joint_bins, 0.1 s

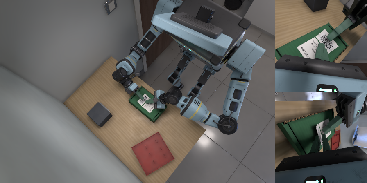R joints 59 18 -18 100 75 -95 40, 507 -84 891, -1 78 -62, -2 62 78, 10. L joints 90 30 -81 116 -143 53 47, 499 -35 880, 47 -61 -63, -73 -67 11, 0. Torso joints 396. Base. Camera 728 247 2040, -19 -31 -93, -68 73 -10

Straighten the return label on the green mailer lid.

128 129 129 129 129 127 128 24 128 128 128 128 128 128 128 0 128 128 128 128
